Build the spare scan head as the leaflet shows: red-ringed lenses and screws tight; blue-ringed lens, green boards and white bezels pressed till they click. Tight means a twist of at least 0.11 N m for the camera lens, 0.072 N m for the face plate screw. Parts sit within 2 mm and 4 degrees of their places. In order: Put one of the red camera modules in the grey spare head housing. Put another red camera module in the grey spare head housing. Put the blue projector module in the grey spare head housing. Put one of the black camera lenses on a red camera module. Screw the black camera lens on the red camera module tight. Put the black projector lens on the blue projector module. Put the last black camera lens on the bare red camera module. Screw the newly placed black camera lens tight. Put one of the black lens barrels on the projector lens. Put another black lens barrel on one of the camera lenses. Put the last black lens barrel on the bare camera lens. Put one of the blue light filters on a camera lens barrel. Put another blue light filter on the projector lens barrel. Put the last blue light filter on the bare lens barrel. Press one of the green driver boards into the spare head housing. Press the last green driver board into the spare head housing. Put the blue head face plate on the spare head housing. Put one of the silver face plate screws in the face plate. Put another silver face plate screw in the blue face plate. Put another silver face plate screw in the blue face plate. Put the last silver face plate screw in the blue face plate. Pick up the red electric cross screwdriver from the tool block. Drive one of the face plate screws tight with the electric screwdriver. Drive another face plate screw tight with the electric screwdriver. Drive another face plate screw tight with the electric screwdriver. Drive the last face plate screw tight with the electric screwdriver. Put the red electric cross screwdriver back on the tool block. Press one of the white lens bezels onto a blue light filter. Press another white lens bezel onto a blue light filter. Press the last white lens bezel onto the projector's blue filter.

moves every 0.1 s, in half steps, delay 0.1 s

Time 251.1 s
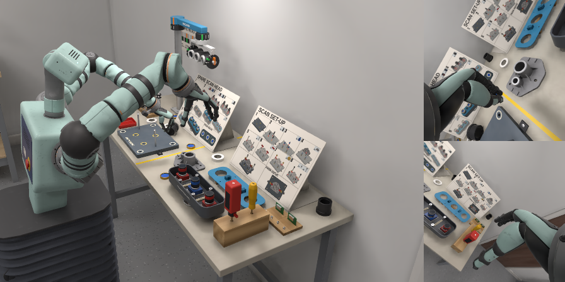C527 R491622519500600501586500551081t513490603i518589604m503590605e423609460 L451699665498599512402500481006t512471605i518454607m503451606e366628686

L496506602532522503500i499474498
L494508606532520503500i499485496m500487498
L495510605535520500500i499494498e483510508
L495510605537520499500
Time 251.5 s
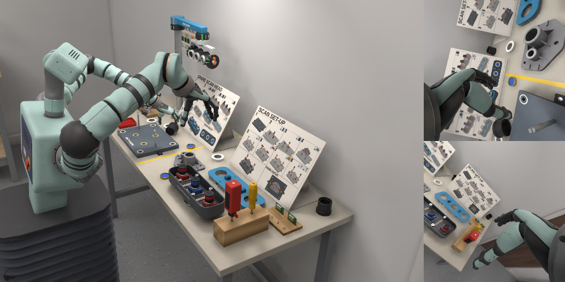C527 R491622519500600501586500551081t513490603i518589604m503590605e423609460 L450701689499593536400500497063t513499605i518423606m503424606e361630688

L494508603534520499500
L494506603533520497500
L495508605533522494500
L494516600534522493500
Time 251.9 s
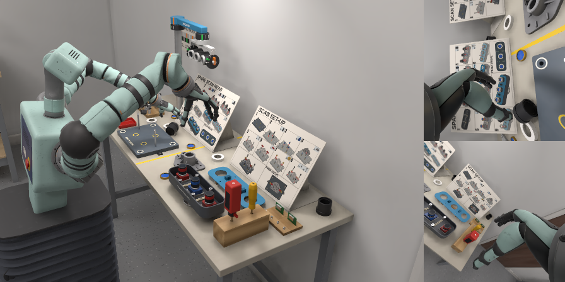C527 R491622519500600501586500551081t513490603i518589604m503590605e423609460 L449703713507581559401499513066t513500605i517421605m503422605e357634690

L492534578533520492500
L495552551527518491500
L498550524519510494500
L497538506507504496500
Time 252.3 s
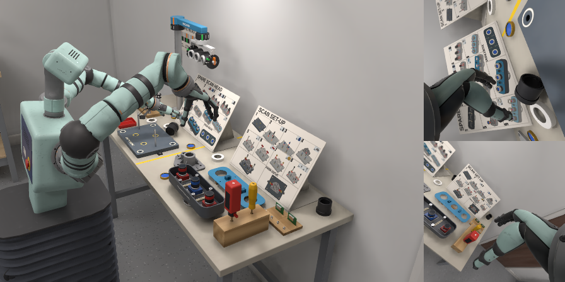C527 R491622519500600501586500551081t513490603i518589604m503590605e423609460 L448712729520565573404499527066t513501605i517421605m503421605e354645692

L497520497
hold
hold
hold
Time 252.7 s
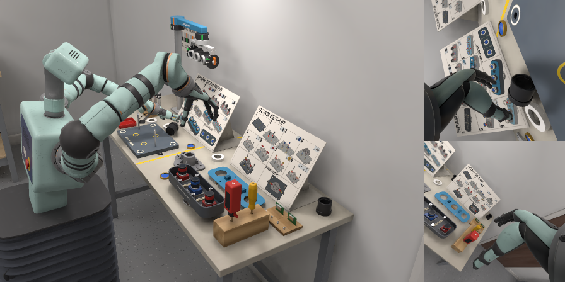C527 R491622519500600501586500551081t513490603i518589604m503590605e423609460 L448716729521564574404500528066t513501605i517421605m503421605e354650693

L501508499
L501522499501498499500
L501534499
L503542497500498500500
